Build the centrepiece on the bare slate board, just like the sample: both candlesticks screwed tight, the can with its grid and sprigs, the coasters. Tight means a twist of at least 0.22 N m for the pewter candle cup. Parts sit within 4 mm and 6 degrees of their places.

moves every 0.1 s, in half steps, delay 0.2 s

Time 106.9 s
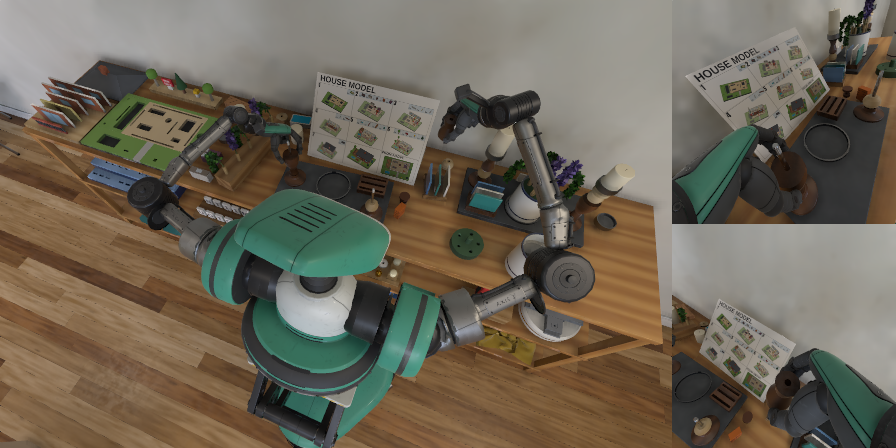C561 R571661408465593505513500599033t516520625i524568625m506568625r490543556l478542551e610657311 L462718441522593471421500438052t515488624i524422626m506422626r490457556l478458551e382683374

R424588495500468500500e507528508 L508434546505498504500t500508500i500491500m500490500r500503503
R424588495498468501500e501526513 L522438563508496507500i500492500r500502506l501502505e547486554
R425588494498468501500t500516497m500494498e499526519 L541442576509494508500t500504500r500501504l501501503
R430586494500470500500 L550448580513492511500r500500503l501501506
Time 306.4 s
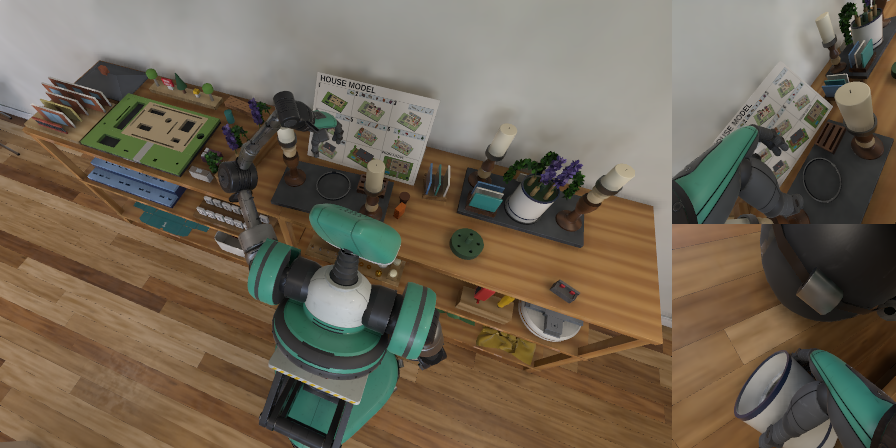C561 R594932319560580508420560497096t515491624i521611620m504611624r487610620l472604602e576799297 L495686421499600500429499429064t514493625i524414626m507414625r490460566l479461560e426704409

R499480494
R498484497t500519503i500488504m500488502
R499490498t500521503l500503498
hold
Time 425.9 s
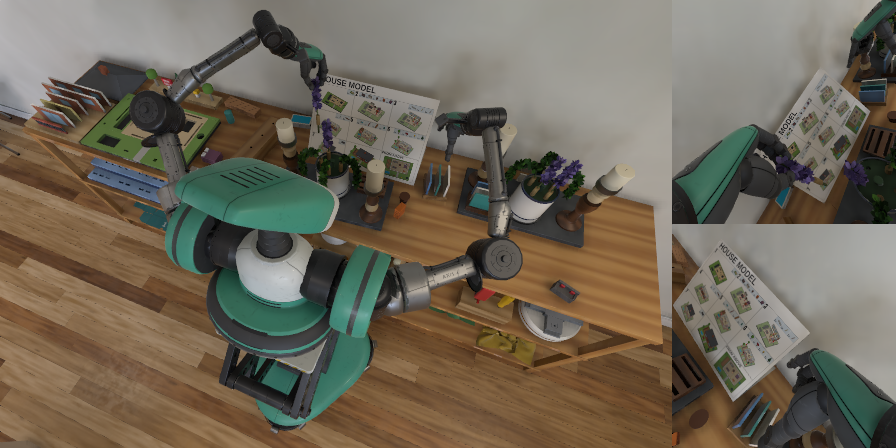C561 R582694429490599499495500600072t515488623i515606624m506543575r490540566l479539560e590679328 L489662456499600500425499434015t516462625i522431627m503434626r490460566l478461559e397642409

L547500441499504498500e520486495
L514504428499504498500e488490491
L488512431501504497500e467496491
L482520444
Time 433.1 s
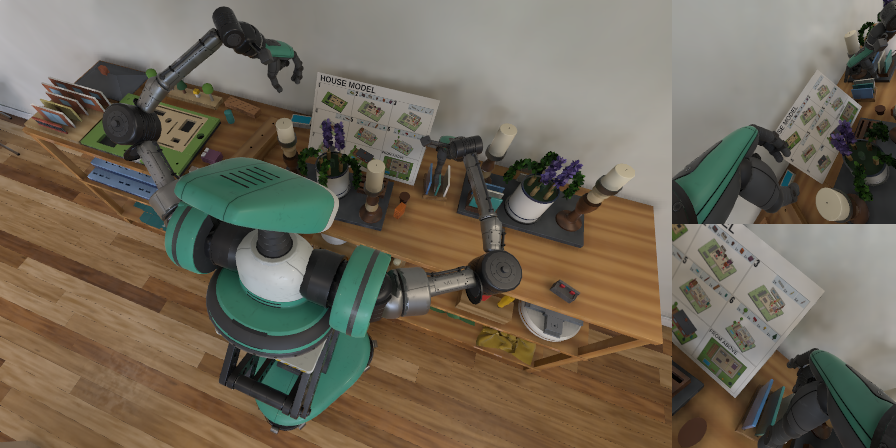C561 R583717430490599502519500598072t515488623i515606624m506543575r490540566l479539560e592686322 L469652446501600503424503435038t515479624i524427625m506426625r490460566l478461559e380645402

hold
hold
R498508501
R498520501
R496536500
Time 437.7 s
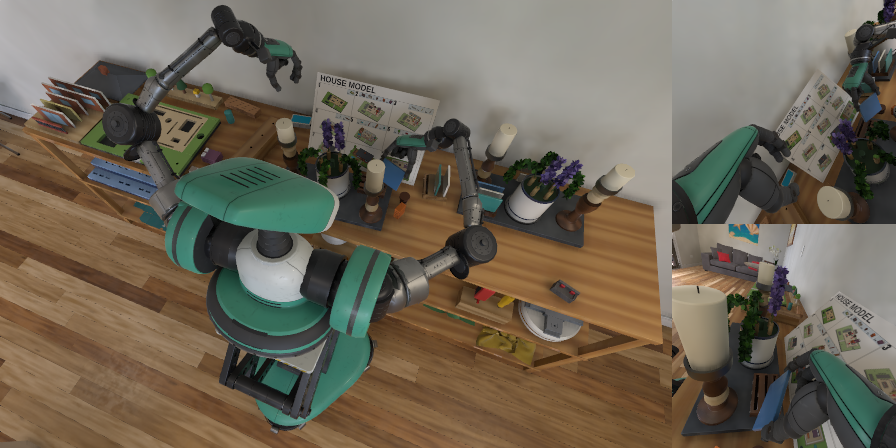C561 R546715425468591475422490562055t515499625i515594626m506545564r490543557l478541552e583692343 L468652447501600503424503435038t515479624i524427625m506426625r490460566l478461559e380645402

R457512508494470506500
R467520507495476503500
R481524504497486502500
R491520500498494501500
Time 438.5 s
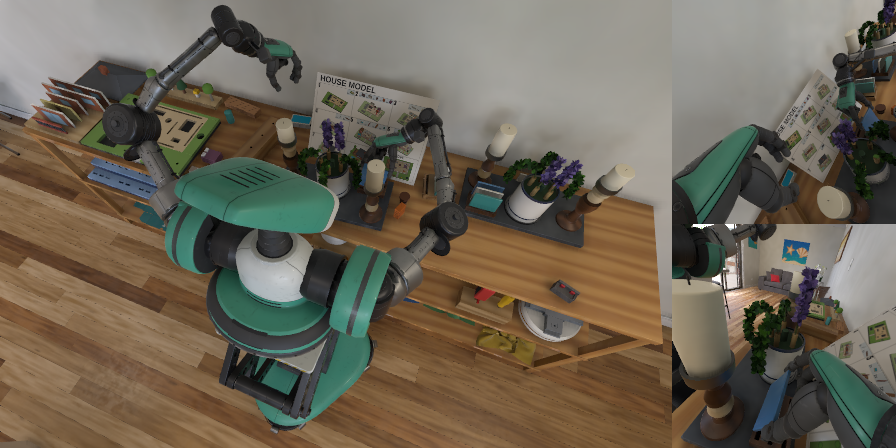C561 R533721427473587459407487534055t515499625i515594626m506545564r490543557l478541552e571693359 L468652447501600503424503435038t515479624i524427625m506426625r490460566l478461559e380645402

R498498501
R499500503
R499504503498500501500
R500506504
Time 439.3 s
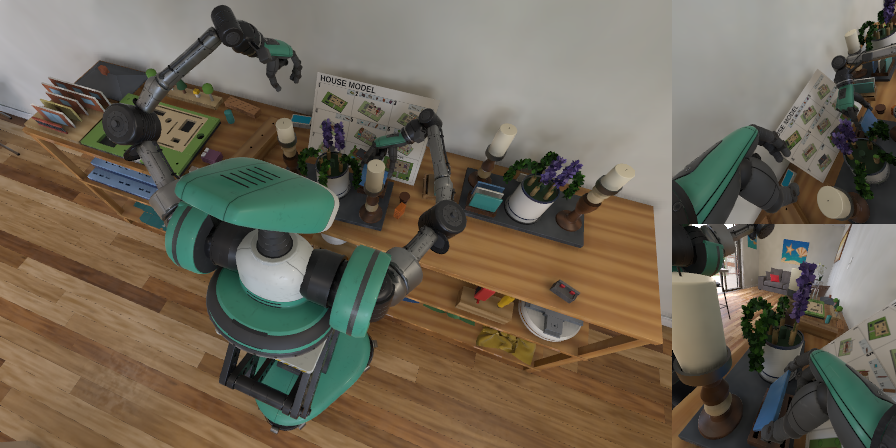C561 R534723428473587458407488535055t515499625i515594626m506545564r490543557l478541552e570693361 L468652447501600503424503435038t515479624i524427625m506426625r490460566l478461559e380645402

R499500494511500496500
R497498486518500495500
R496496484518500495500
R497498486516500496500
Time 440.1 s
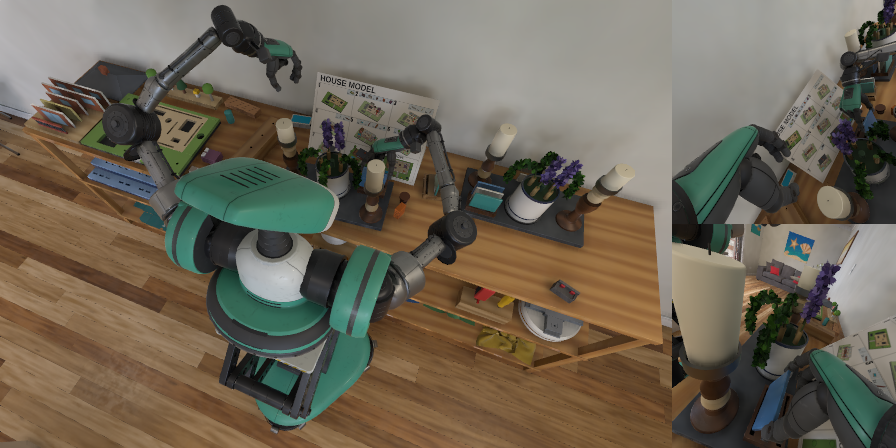C561 R533724426478594474406487533055t515499625i515594626m506545564r490543557l478541552e576695354 L468652447501600503424503435038t515479624i524427625m506426625r490460566l478461559e380645402

R497500486514500497500
R498500485514500497500
R501500486512500498500e518496471
R504500486511500499500
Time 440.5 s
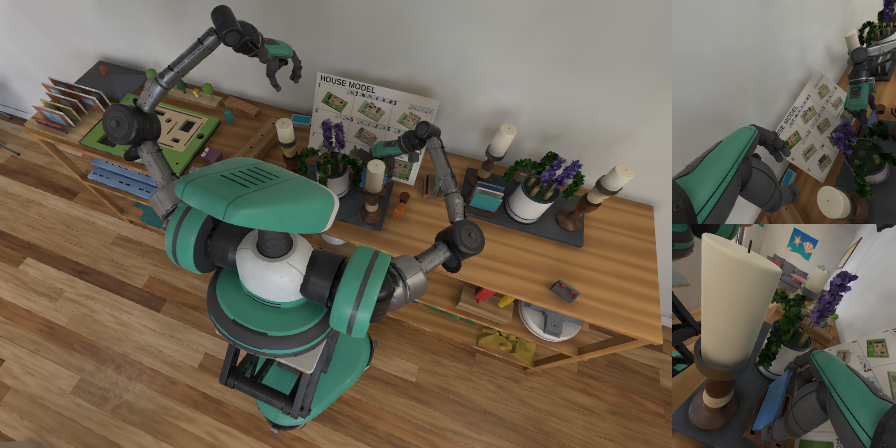C561 R532724424481597484406487531055t515499625i515594626m506545564r490543557l478541552e580696348 L468652447501600503424503435038t515479624i524427625m506426625r490460566l478461559e380645402

R503502489508500498500
R501506493505500497500
R496508497502500495500
R496508500499500494500
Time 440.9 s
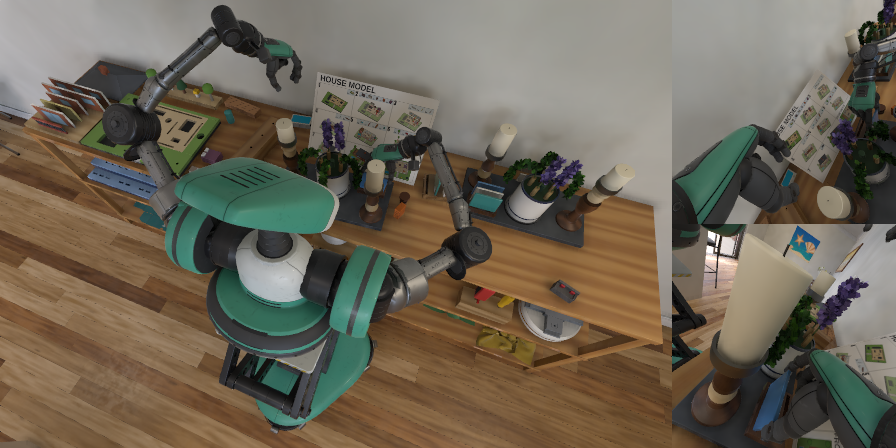C561 R533724421483598491406486530055t515499625i515594626m506545564r490543557l478541552e583695343 L468652447501600503424503435038t515479624i524427625m506426625r490460566l478461559e380645402

R492508502498500492500
R492508502497500490500
R490506503496500489500
R490504503499500489500
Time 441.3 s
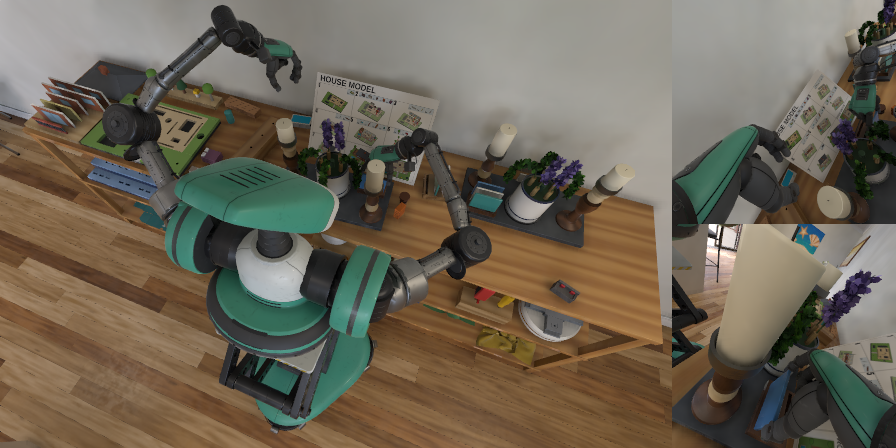C561 R532726422488599491405491530055t515499625i515594626m506545564r490543557l478541552e583695343 L468652447501600503424503435038t515479624i524427625m506426625r490460566l478461559e380645402

R489504501499500489500
R493506499498500492500
R496502500
hold
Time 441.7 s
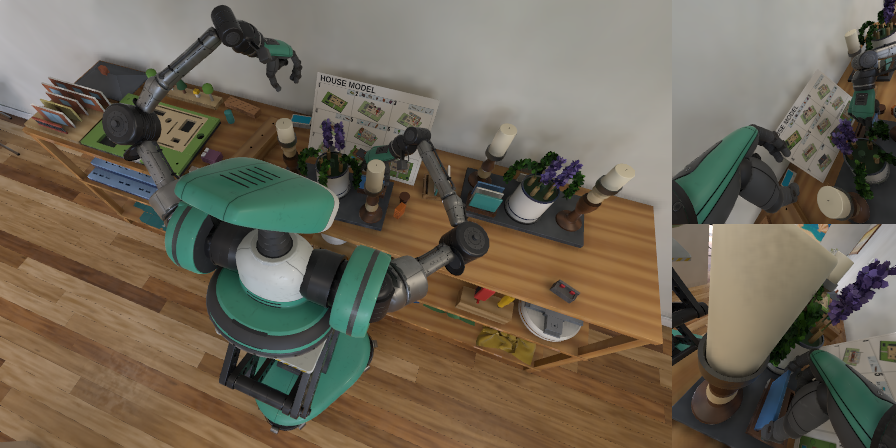C561 R530728422496599489405499530055t515499625i515594626m506545564r490543557l478541552e581694345 L468652447501600503424503435038t515479624i524427625m506426625r490460566l478461559e380645402

hold
Rm500500499r499501499l500500499
Rt500509501i500491501
R500498500t500499500i500500501m500500501r500499500l500500501
R500496500i500501500m500500501r501499501l500500501
Rt500499500i500501500
R500496500t500499500i501500500
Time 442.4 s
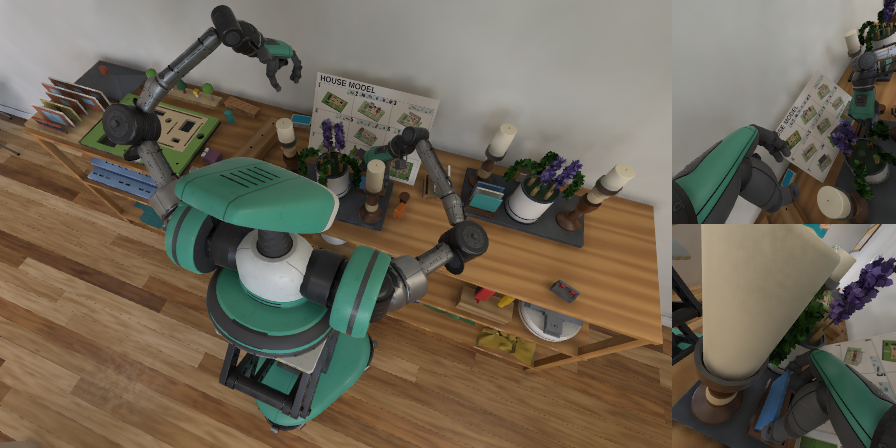C561 R530728422496599488405500530057t515498625i515596626m506545563r490543556l478541551e581694346 L468652447501600503424503435038t515479624i524427625m506426625r490460566l478461559e380645402

R500496500t500499500i500503499
R500488500t500494499i500508498m500499504r500498502l501498502
R502478499t500493498i499511496m500500506r500497504l501499503
R506466499500504500500m500500506r499499506l501498504
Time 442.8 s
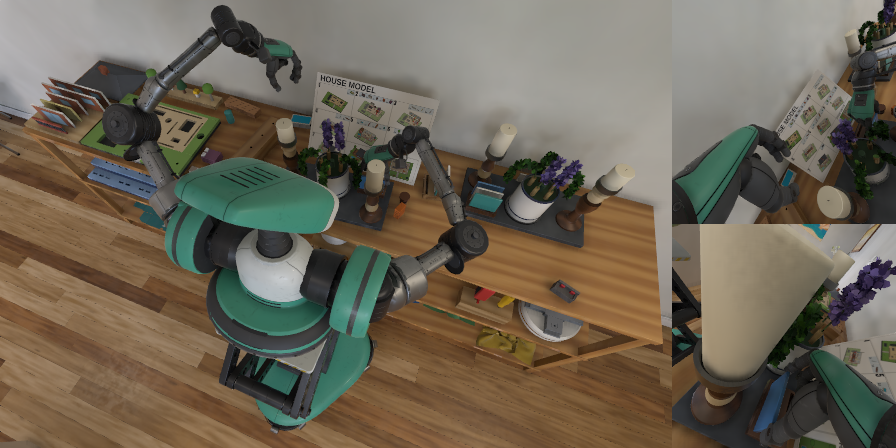C561 R530727422496599488405500530061t515494625i516596627m506545564r491542557l478541552e581694346 L468652447501600503424503435038t515479624i524427625m506426625r490460566l478461559e380645402

R513460499500508500500i500505498m500500506r499500505l501499505
R528462500502518499500t500499500i500503499m500499504
R540470502502526499500m500499503r500500502
R552480503502532499500r500500502l500500502
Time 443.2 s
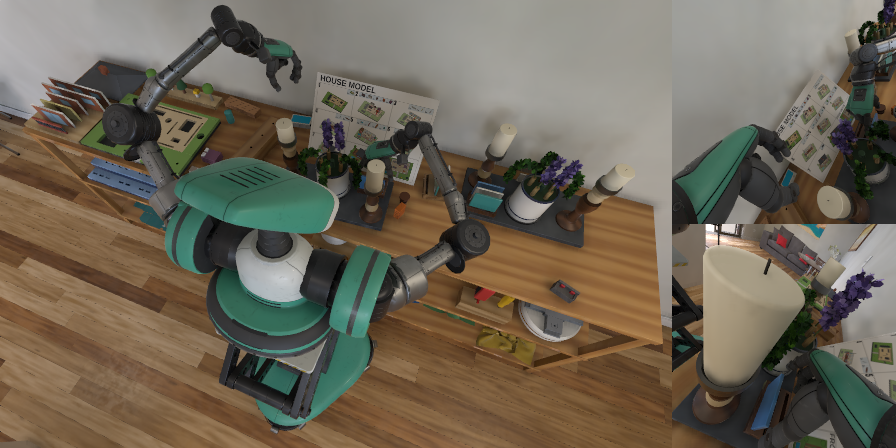C561 R531721422496599489406500533071t515488623i515603625m506544571r490540563l479539557e582692346 L468652447501600503424503435038t515479624i524427625m506426625r490460566l478461559e380645402

R557490503503536498500l500500501
R559494503503538498500e523488455
R561494502503538498500
R561492502503538498500
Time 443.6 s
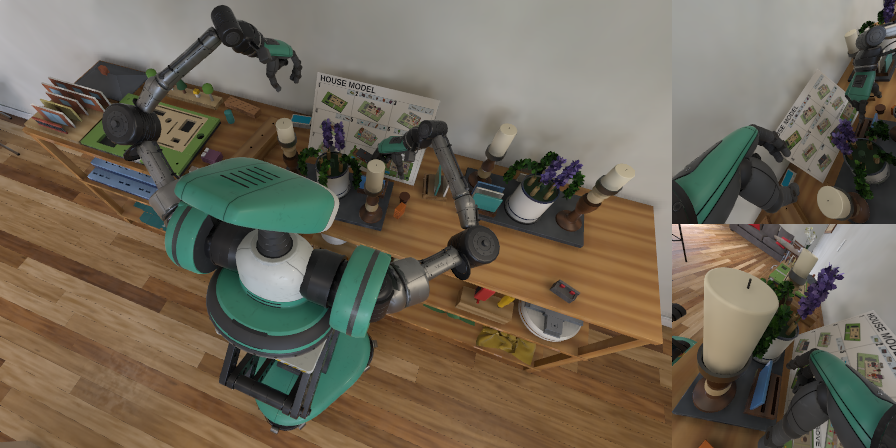C561 R541717423495599491415500553071t515487623i515604624m506543574r490540565l479539559e585690339 L468652447501600503424503435038t515479624i524427625m506426625r490460566l478461559e380645402

R559492503503538498500
R560494505502538499500
R560494505501538497500
R559494503503538496500
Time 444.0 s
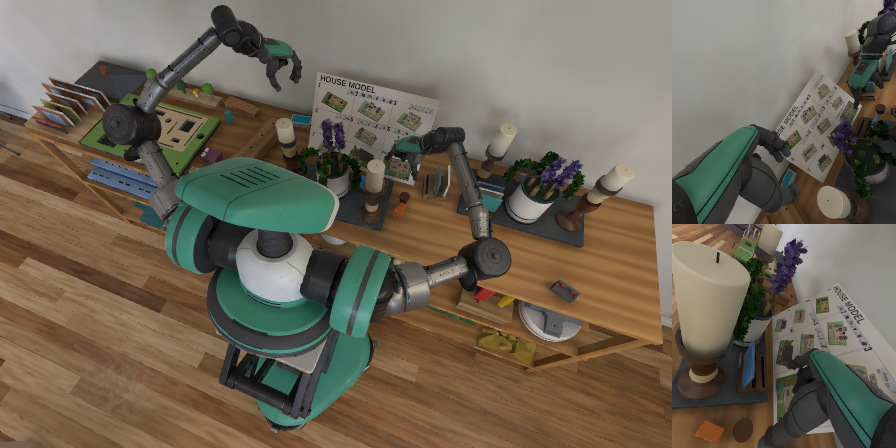C561 R554715424494600495433500574071t515487623i515604624m506543574r490540566l479539559e589688331 L468652447501600503424503435038t515479624i524427625m506426625r490460566l478461559e380645402

R559492503503538496500
R559492503501538497500
R560492505501538497500
R560494505503538496500
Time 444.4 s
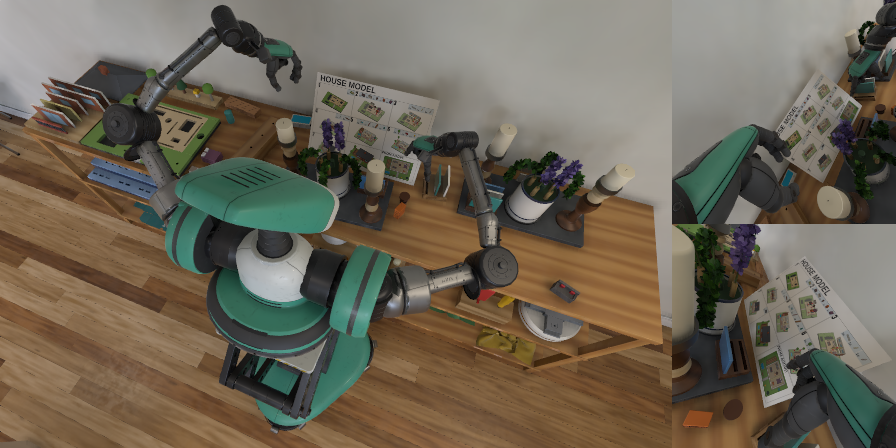C561 R567714425495600498456500590071t515487623i515604624m506543574r490540566l479539559e591687325 L468652447501600503424503435038t515479624i524427625m506426625r490460566l478461559e380645402

R559494503503538496500
R559492503500538496500e503484489
R558492504500538496500
R556496505501538497500
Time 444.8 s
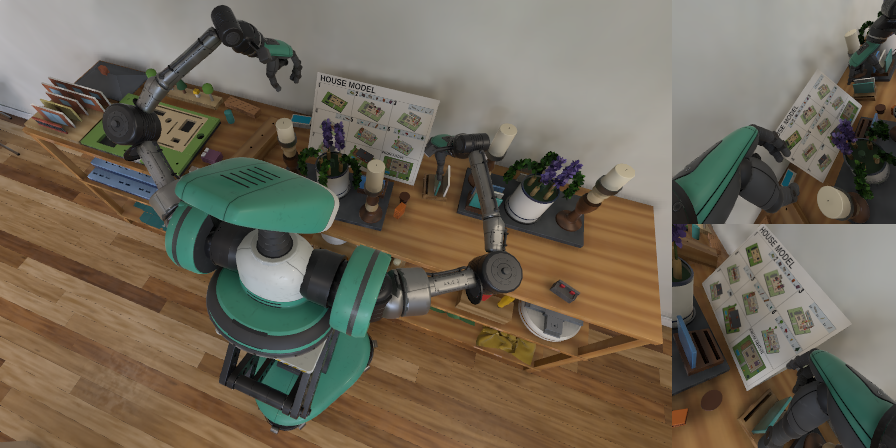C561 R579713426497600500482500598071t515487623i515604624m506543574r490540566l479539559e592685322 L468652447501600503424503435038t515479624i524427625m506426625r490460566l478461559e380645402

R553502505501534497500
R545512502501528497500
R533520502501520497500
R519524501499512498500
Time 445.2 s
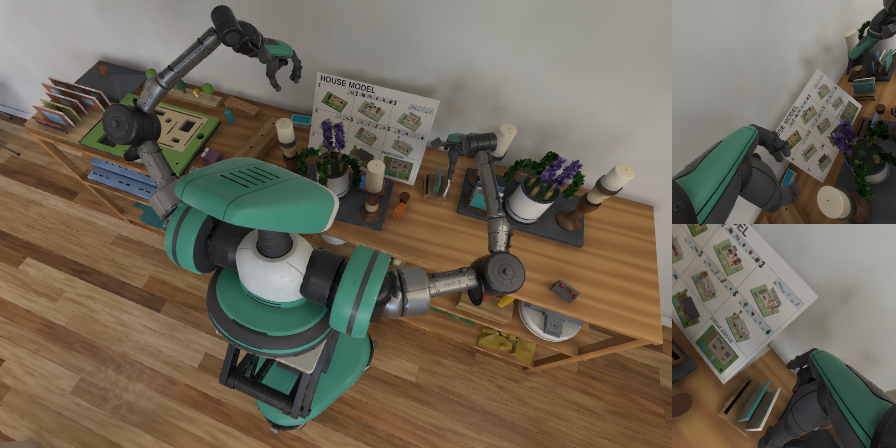C561 R591713427499600500509500600071t515487623i515604624m506543574r490540566l479539559e592683321 L468652447501600503424503435038t515479624i524427625m506426625r490460566l478461559e380645402

R507520501
R500514500
hold
hold
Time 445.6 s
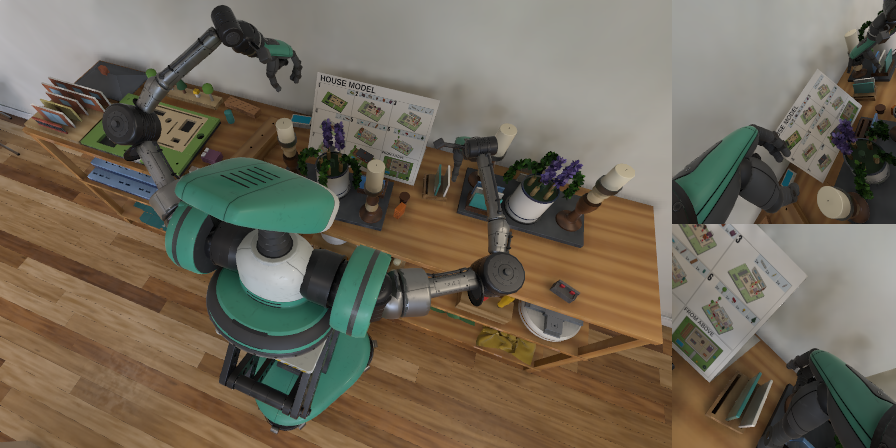C561 R596717427500600500518500598071t515487623i515604624m506543574r490540566l479539559e592684320 L468652447501600503424503435038t515479624i524427625m506426625r490460566l478461559e380645402

hold
R500508500
R498522501
R498538501502500499500
R498550501
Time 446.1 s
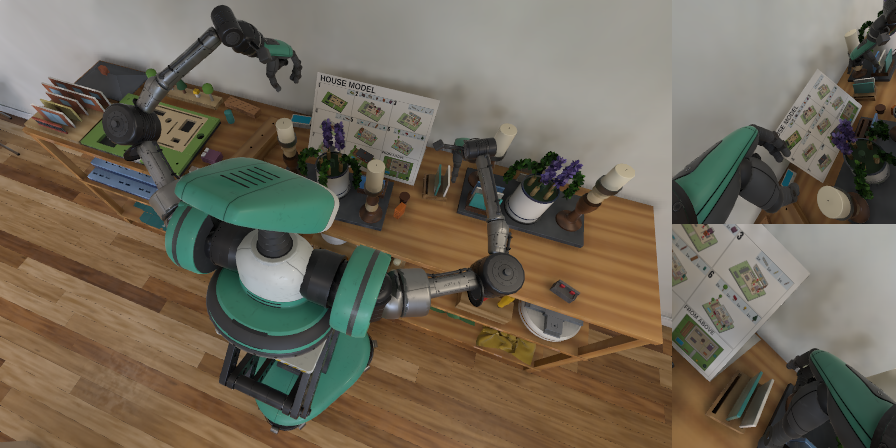C561 R596718427500600500518500598071t515487623i515604624m506543574r490540566l479539559e592685320 L468652447501600503424503435038t515479624i524427625m506426625r490460566l478461559e380645402

R500552500
R500548500
R500534500
R500522500
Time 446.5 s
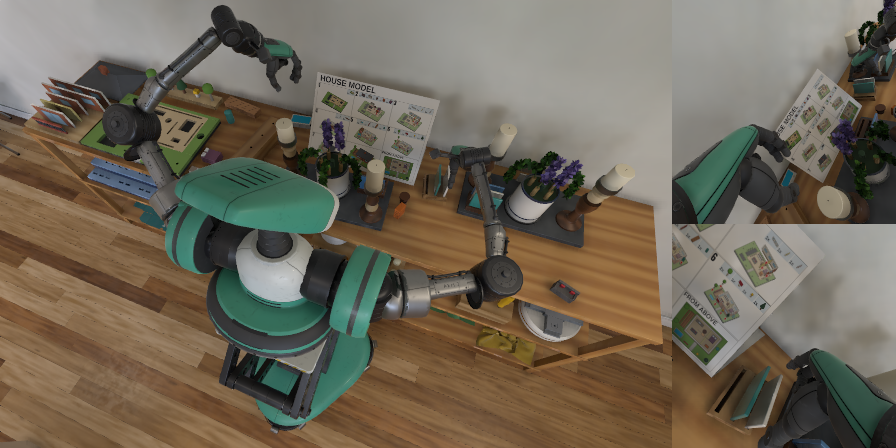C561 R596728427500600501518499598071t515487623i515604624m506543574r490540566l479539559e592687319 L468652447501600503424503435038t515479624i524427625m506426625r490460566l478461559e380645402

R500510500
hold
hold
hold
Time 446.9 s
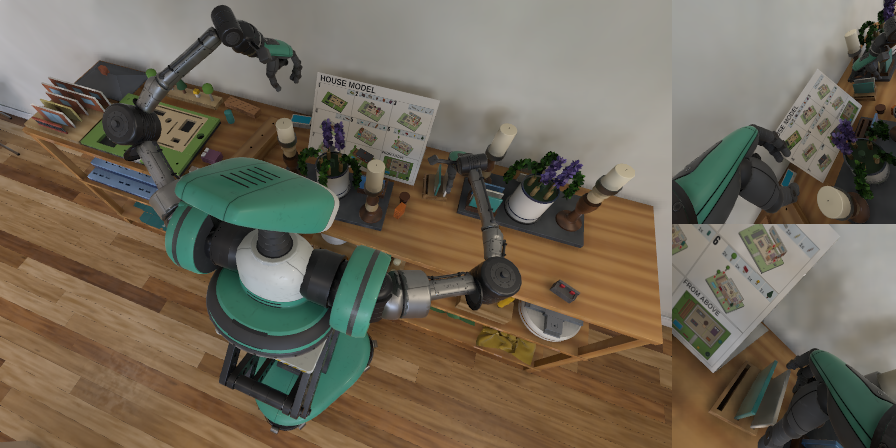C561 R596733427500600500518499598071t515487623i515604624m506543574r490540566l479539559e592689319 L468652447501600503424503435038t515479624i524427625m506426625r490460566l478461559e380645402

Rt500505501i500495501
hold
Rt500505501i500495500
Rt500507501i500503499
hold
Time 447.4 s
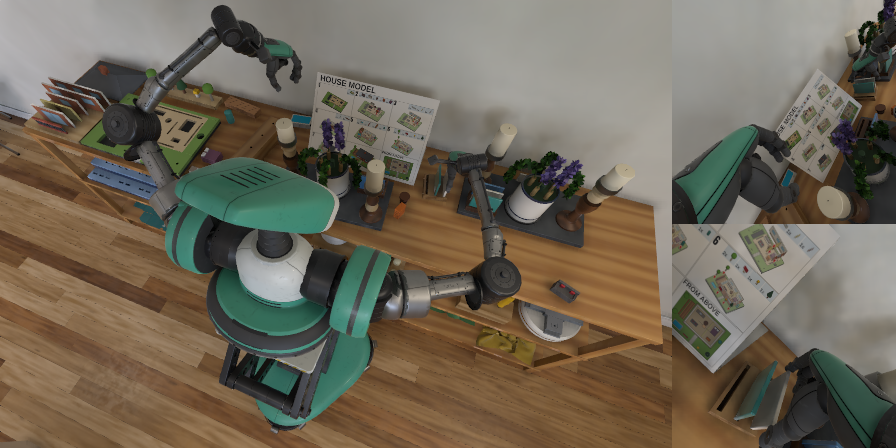C561 R596733428500600501518499598063t515492624i515597626m506543574r490540566l479539559e592689319 L468652447501600503424503435038t515479624i524427625m506426625r490460566l478461559e380645402

Rt500502501
Rt500507501i500494501m500500499r500500499l500500499
Rt500515502i500485503m500500497r500500497l501500498
Rt501523501i501479502l501500497
Rm500500497r500500497
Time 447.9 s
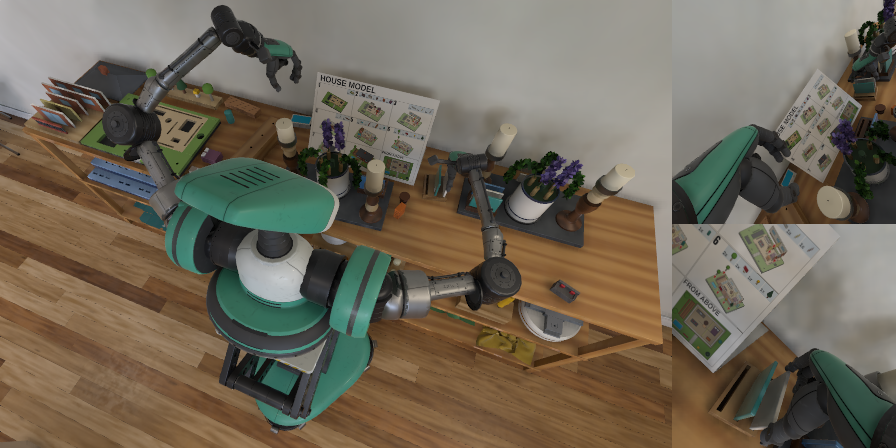C561 R596733427500600501518499598060t515496625i515597626m506543574r490540565l479539559e592689319 L468652446501600503424503435038t515479624i524427625m506426625r490460566l478461559e380645402

R500494500m500500497r500500497l501500497
R500484500m500500497
R500468500500498500500m500500497r500500497l500501498
R501450497m500500497r500501497l500500498
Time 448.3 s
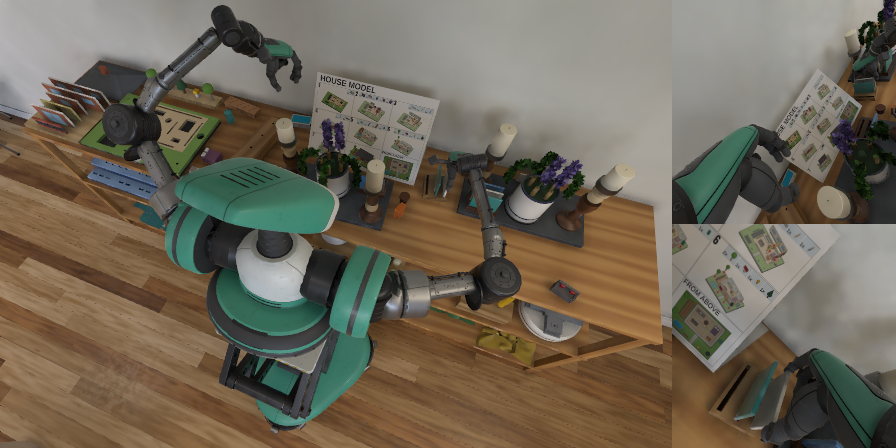C561 R596733427500600500518500598055t515498625i516593627m506543570r490540562l479539556e592689319 L468652447501600503424503435038t515479624i524427625m506426625r490460566l478461559e380645402

R501432493501492502500
R504424486502484503500i500483502m500500497r500501498l500501498
R508422482503476505500e503474494
R510424476503470510500
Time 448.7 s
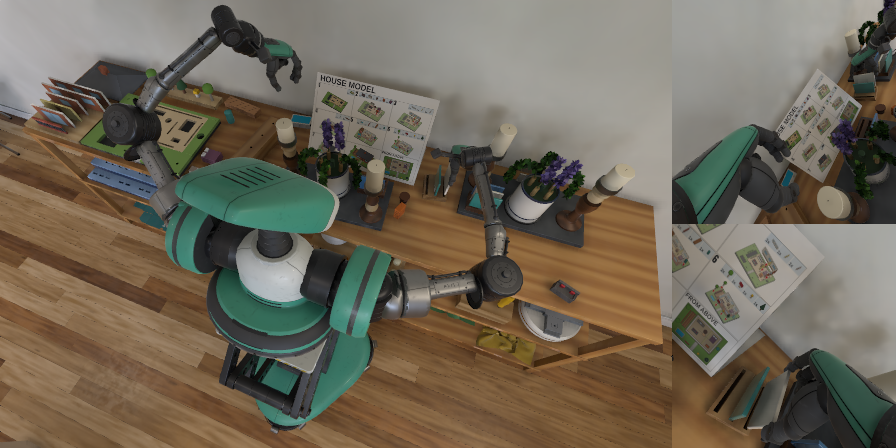C561 R596724427500600501516499599055t515498625i516594627m506543566r490541558l479539553e592687319 L468652447501600503424503435038t515479624i524427625m506426625r490460566l478461559e380645402

R502434476501464511500m500501498r500501499l500501499
R489450481501462511500
R468468493501462511500
R449488503501462511500m500501500r499501499l500501499
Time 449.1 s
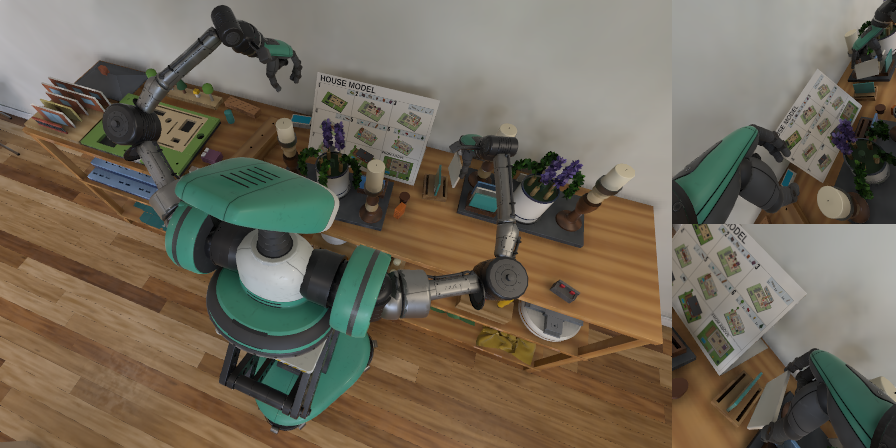C561 R597709423494600502495498600056t515499625i515595627m507544564r490541557l478541552e592683318 L468652447501600503424503435038t515479624i524427625m506426625r490460566l478461559e380645402

R434504510500460512500
R427514513500460512500
R424516515498462513500
R422514516497462511500
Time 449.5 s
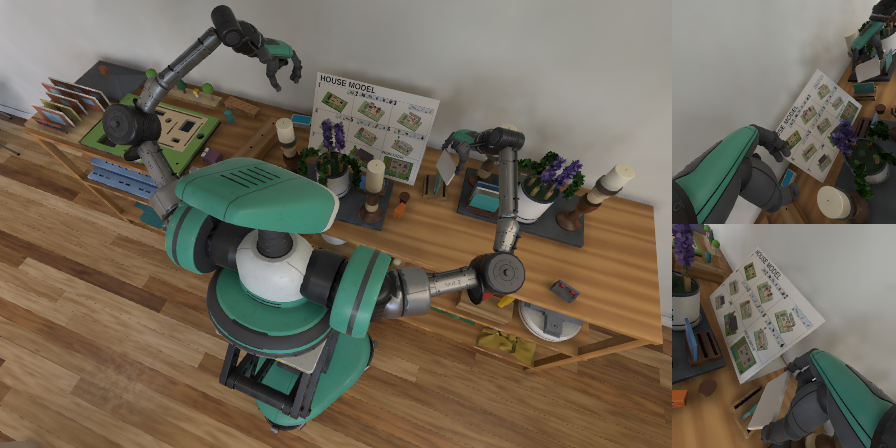C561 R587705423486599500468495595056t515499625i515595627m506545563r490543556l478542551e592684322 L468652447501600503424503435038t515479624i524427625m506426625r490460566l478461559e380645402

R424514515497460511500
R424514515497460511500e481508552
R424514515495462512500e478506554
R422514516494462510500e473506559
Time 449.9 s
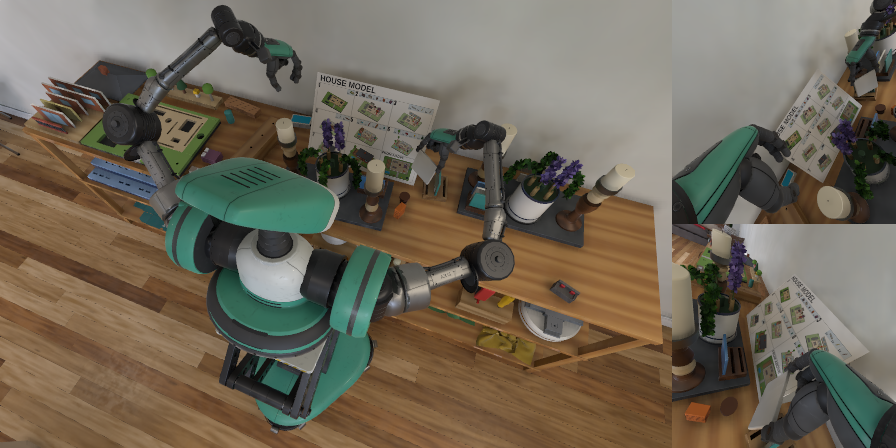C561 R571708426479598494443493582056t515499625i515595627m506545563r490543556l478542551e589687332 L469652447501600503424503435038t515479624i524427625m506426625r490460566l478461559e380645402

R422516516494462510500 Le500494496
R422514516494460510500
R424514515493460508500
R424518515492462507500
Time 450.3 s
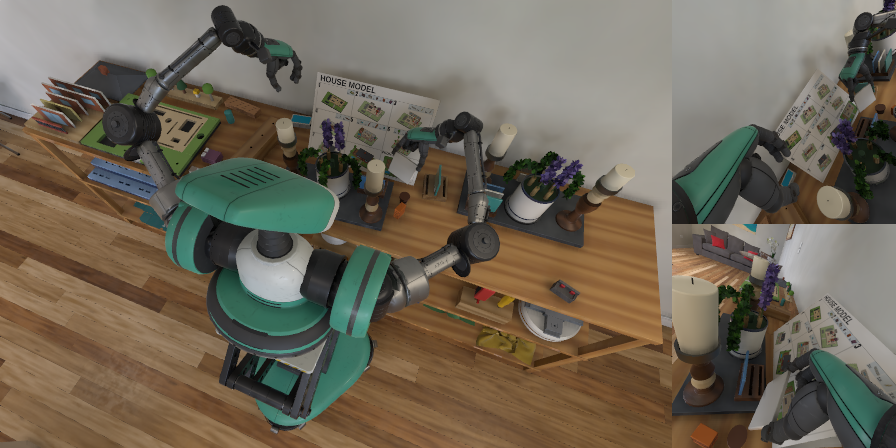C561 R555712429474595484423490563056t515499625i515595627m506545563r490543556l478542551e584688344 L468652447501600503424502435038t515479624i524427625m506426625r490460566l478461559e380644402

R433522515494468506500
R449526511496474505500
R467528507497484504500
R483526503498492501500
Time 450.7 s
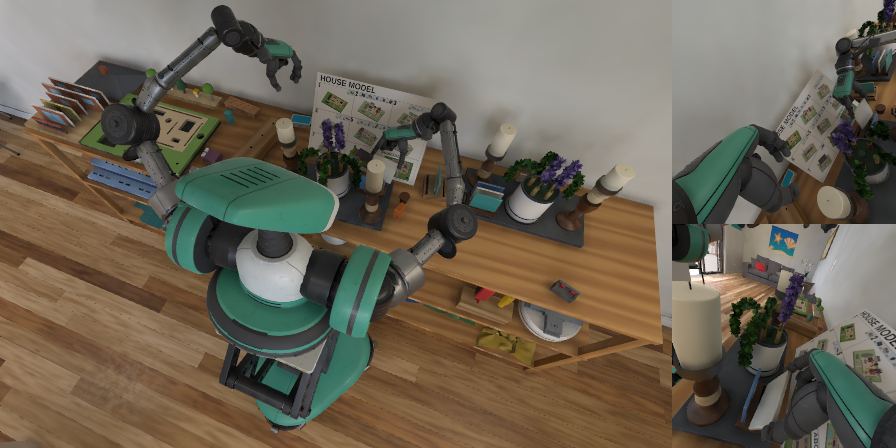C561 R540715432475593472410488541056t515499625i515595627m506545563r490543556l478542551e574690357 L468652447501600503424503435038t515479624i524427625m506426625r490460566l478461559e380644401

R496518500
hold
hold
hold
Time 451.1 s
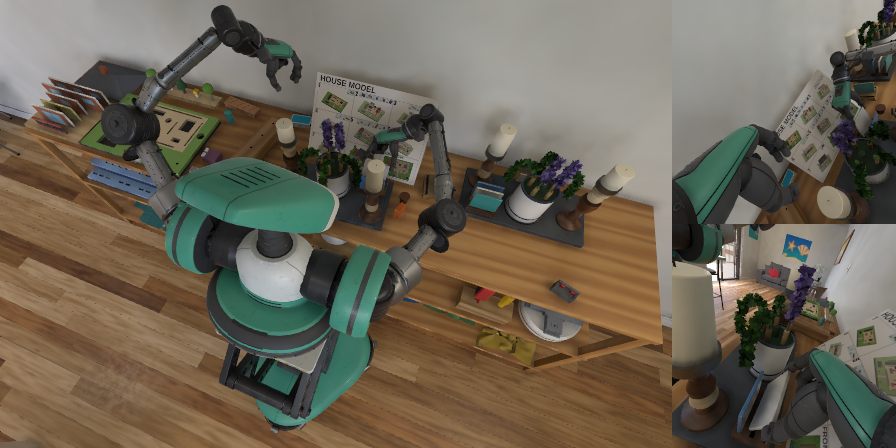C561 R535721433476592469407487534056t515499625i515595627m506545563r490543556l478542551e569692361 L468652447501600503424503435038t515479624i524427625m506426625r490460566l478461559e380644401

R500500500498500501500t500519501i501481502
R502504503495500503500
R501506506493500504500
R502508508495500503500
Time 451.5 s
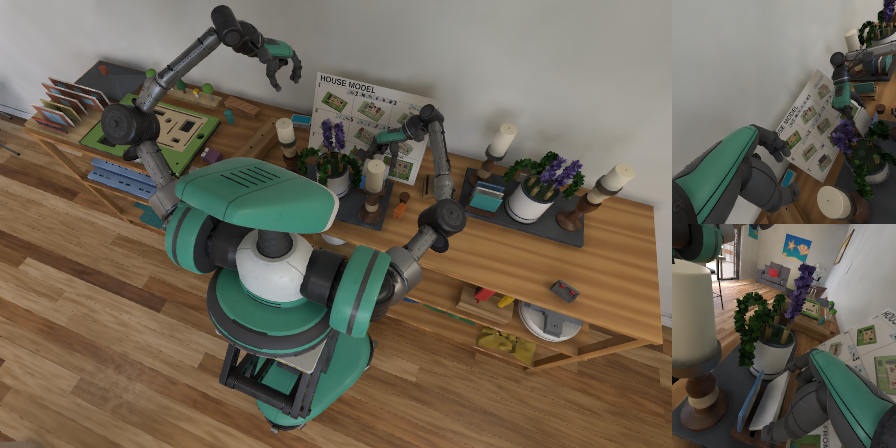C561 R535721433476592468407487534056t515499625i515595627m506545563r490543556l478542551e569692361 L468652447501600503424503435038t515479624i524427625m506426625r490460566l478461559e380644401

R499508507497500502500
R502506508
R501504506502500499500
R501502497510500497500
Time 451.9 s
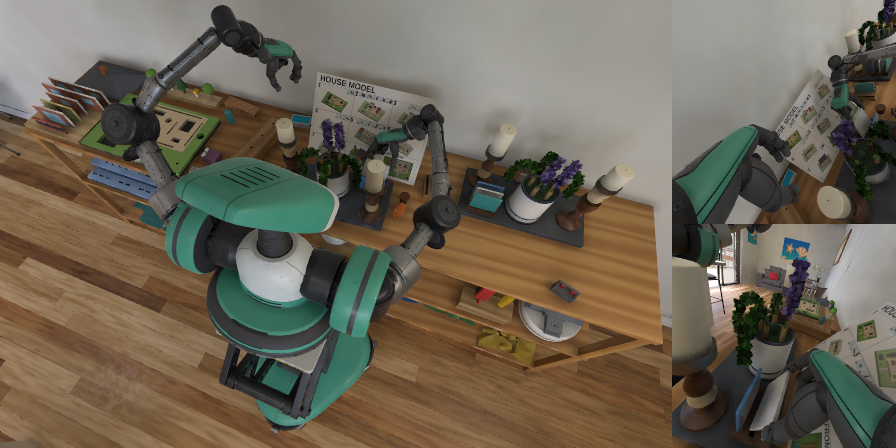C561 R535723434474590465407486534056t515498625i515595627m506545563r490543556l478542551e566692364 L468652447501600503424503435038t515479624i524427625m506426625r490460566l478461559e380644401

R499500489516500496500
R498498485518500495500
R496496484518500495500e533504465
R494498485516500496500e530502467
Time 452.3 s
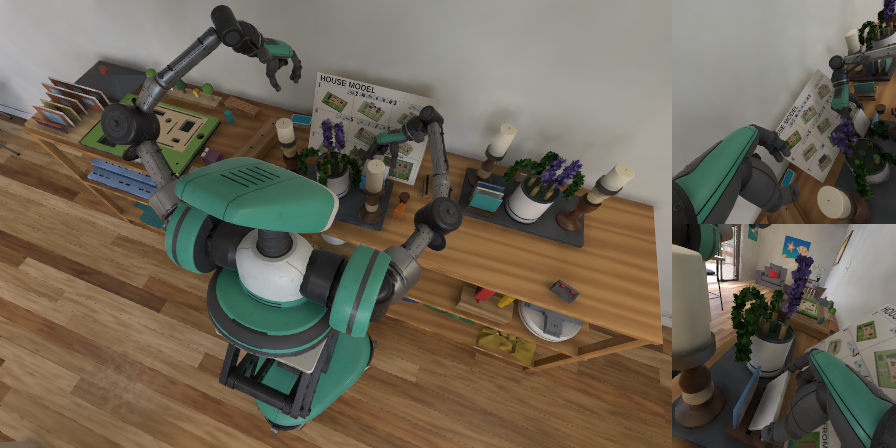C561 R536724434475592470407486534056t515498625i515595627m506545563r490543556l478542551e568693362 L468652447501600503424503435038t515479624i524427625m506426625r490460566l478461559e380644401

R494496485516500496500
R497498486514500497500
R498498485514500497500
R498500485514500497500
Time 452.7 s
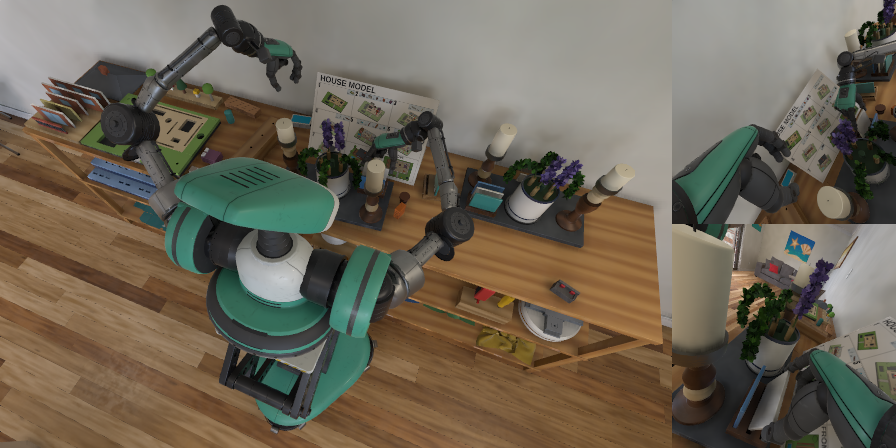C561 R535724432479596481406486532056t515498625i515595627m506545563r490543556l478542551e575694355 L468652447501600503424503435038t515479624i524427625m506426625r490460566l478461559e380644401

R497500486516500496500t502519502
R498500485514500497500
R501500486512500498500
R505500488510500497500
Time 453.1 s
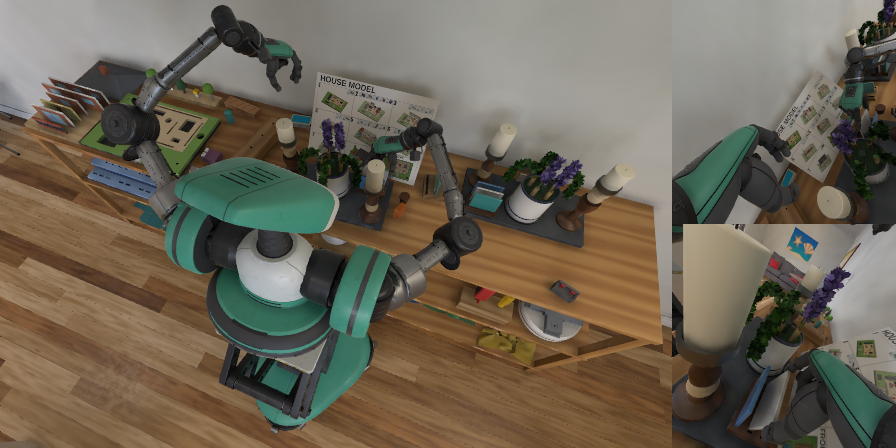C561 R534724429482598492406485530056t515498625i516594627m506545563r490543556l478542551e579695349 L468652447501600503424503435038t515479624i524427625m506426625r490460566l478461559e380644401

R503504494505500497500
R498508497501500497500
R496510500499500494500
R494508501498500492500
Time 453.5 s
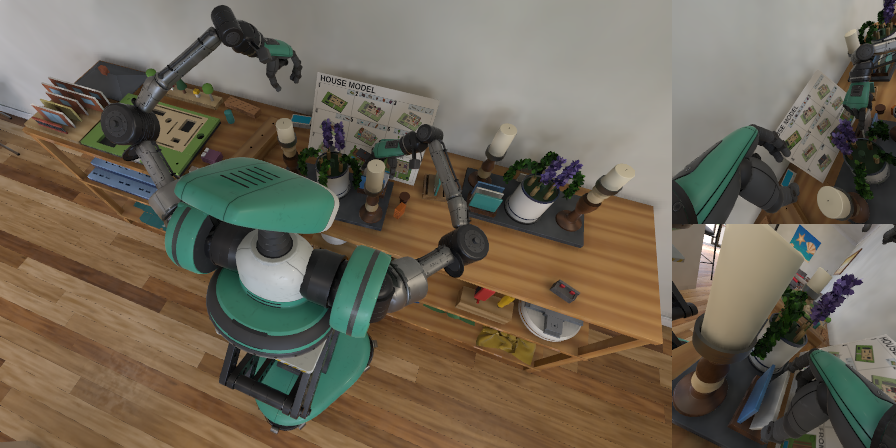C561 R535724427484599499406485529057t515498625i516594627m506545563r490543556l478542551e581696344 L468652447501600503424503435038t515479624i524427625m506426625r490460566l478461559e380644401

R492508502497500490500
R491508500497500490500
R489506501498500488500
R492504502499500489500
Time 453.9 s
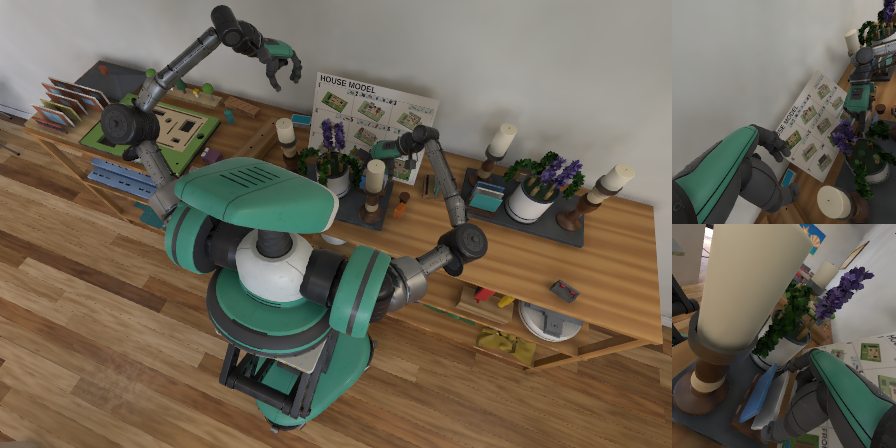C561 R534726428489599497405491530056t515498625i516595627m506545563r490543556l478542551e581696346 L468652447501600503424503435038t515479624i524427625m506426625r490460566l478461559e380644401

R492504502498500492500
hold
R498502501499500498500
hold
